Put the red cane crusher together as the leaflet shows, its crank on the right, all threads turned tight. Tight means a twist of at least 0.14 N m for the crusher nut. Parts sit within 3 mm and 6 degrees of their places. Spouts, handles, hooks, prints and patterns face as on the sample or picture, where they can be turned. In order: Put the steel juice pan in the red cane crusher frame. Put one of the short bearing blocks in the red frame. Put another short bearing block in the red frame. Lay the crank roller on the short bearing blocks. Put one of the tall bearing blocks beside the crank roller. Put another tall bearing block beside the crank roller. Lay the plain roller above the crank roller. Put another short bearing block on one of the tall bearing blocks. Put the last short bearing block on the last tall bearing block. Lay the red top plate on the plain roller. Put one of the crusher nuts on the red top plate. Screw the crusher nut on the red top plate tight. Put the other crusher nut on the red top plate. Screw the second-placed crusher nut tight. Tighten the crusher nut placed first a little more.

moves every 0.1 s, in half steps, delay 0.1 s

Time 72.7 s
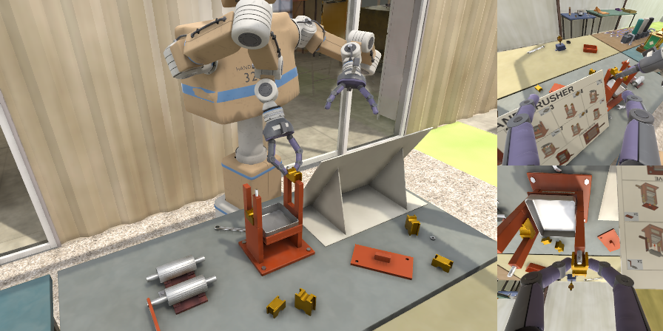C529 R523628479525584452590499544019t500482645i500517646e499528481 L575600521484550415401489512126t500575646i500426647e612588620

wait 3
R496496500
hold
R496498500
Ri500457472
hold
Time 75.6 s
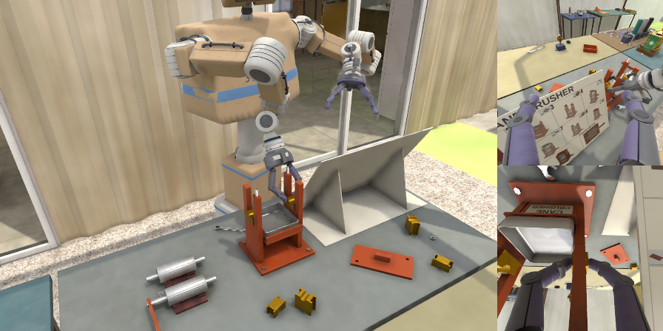C529 R523652479525584451590499544020t500481645i500518646e506551482 L575600521484550415401489512126t500575646i500426647e612588620

Rt500496500i500504500
hold
Ri500503500
Ri500503500
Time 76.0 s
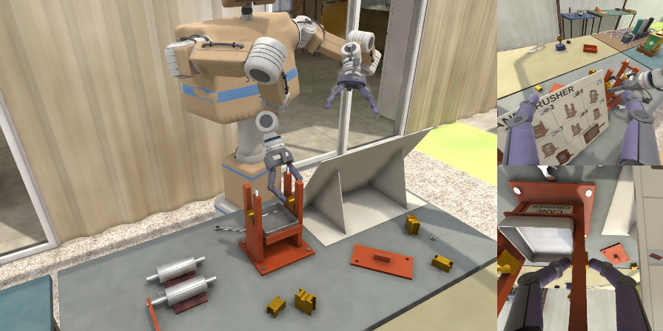C529 R523652479525584451590499544029t500476645i500523646e506551482 L575600521484550415401489512126t500575646i500426647e612588620

Rt500499501
R496488500
R496474500t500499501
R496452500t500499500e492452498
R497432499e484432493
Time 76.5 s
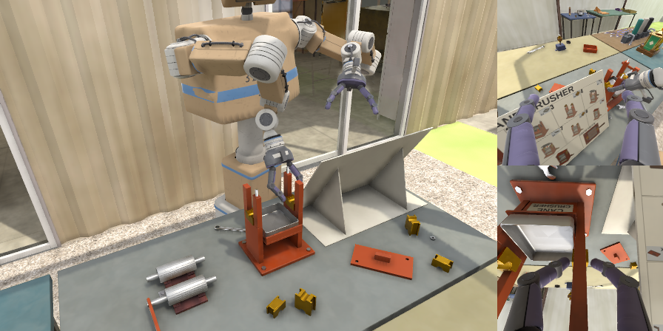C529 R522649479525584451590499545032t500475646i500524647e506546482 L575600521484550415401489512126t500575646i500426647e612588620

R497416495504498502500e461416479
R495406484509494506500t500494500i500506500e430406459
R490404466515484512500t500487500i500513500
R484404448522474517500i500512500
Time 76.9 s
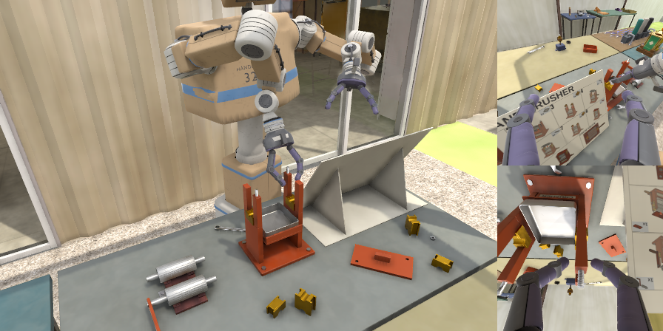C529 R522632477524586455588500547039t500471646i500527647e492527474 L575600521484550415401488512126t500575646i500426647e612588620

R465418437527466516500
R443436435526460512500e303496423
R417462439518456506500e304536439
R398480443513454501500i500501500e304570458
